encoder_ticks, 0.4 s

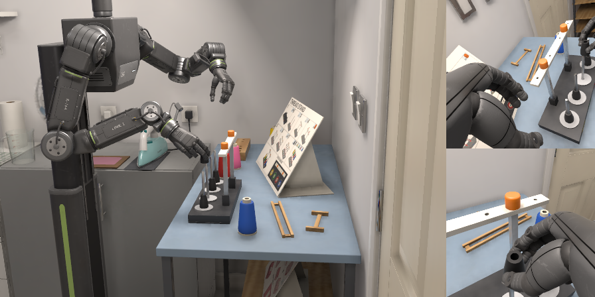R joints -23 12 -13 136 -19 -65 84, 403 -175 1031, 49 40 -78, 64 -77 0, 18, tips 13 23 105, 20 52 105, 5 54 105, -9 36 47, -18 35 43. L joints 35 53 -37 128 74 -69 23, 409 114 1155, -22 -27 -94, -77 64 0, 40, tips 13 -13 104, 20 -66 105, 6 -65 106, -8 -34 55, -18 -32 50. Torso joints 915. Base. Camera 680 -1673 1449, -14 96 -25, 99 13 -3
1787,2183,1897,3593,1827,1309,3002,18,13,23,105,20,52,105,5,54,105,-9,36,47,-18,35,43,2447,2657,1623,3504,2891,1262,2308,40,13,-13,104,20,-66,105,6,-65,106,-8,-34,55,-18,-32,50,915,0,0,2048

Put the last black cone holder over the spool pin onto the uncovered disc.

1799,2195,1878,3579,1814,1310,3028,3,14,33,103,19,48,104,5,49,104,-9,36,47,-18,35,43,2447,2657,1624,3505,2892,1262,2309,39,13,-13,104,20,-65,105,6,-65,106,-8,-34,55,-17,-32,49,914,0,0,2048
